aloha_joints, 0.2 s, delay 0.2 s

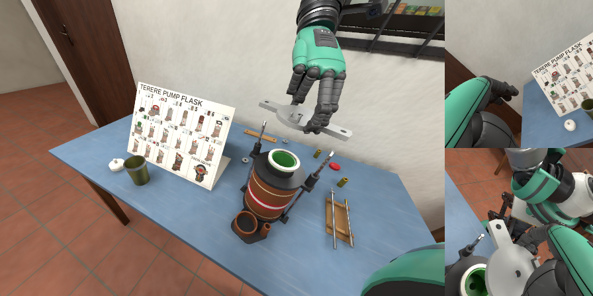R joints 170 45 -145 91 158 -115 -128, 395 -277 344, 1 1 -100, -94 35 -1, 84, tips 15 -2 124, 24 96 125, 6 98 125, -10 43 56, -22 42 51. L joints 77 74 0 99 105 -97 -6, 432 371 471, 30 -21 -93, -76 54 -36, 96, tips 15 12 123, 21 -106 124, 4 -106 125, -13 -107 122, -28 -104 102. Torso joints 160. Base. Head -19 27. Camera 191 -29 469, 71 -29 -64, -31 -95 8
[1.345, 1.300, -0.004, 1.732, 1.841, -1.688, -0.112, 1.00, 0.015, 0.012, 0.123, 0.021, -0.106, 0.124, 0.004, -0.106, 0.125, -0.013, -0.107, 0.122, -0.028, -0.104, 0.102, 2.959, 0.793, -2.539, 1.596, 2.762, -2.009, -2.239, 0.87, 0.015, -0.002, 0.124, 0.024, 0.096, 0.125, 0.006, 0.098, 0.125, -0.010, 0.043, 0.056, -0.022, 0.042, 0.051, 0.160, 0.000, 0.000, 0.000, -0.327, 0.474]

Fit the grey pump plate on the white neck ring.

[1.338, 1.301, 0.001, 1.732, 1.842, -1.687, -0.114, 1.00, 0.015, 0.012, 0.123, 0.021, -0.106, 0.124, 0.004, -0.106, 0.125, -0.013, -0.107, 0.122, -0.028, -0.104, 0.102, 2.909, 0.860, -2.506, 1.635, 2.701, -1.989, -2.223, 0.72, 0.015, 0.022, 0.125, 0.023, 0.084, 0.126, 0.006, 0.086, 0.125, -0.011, 0.043, 0.055, -0.021, 0.041, 0.051, 0.160, 0.000, 0.000, 0.000, -0.326, 0.474]
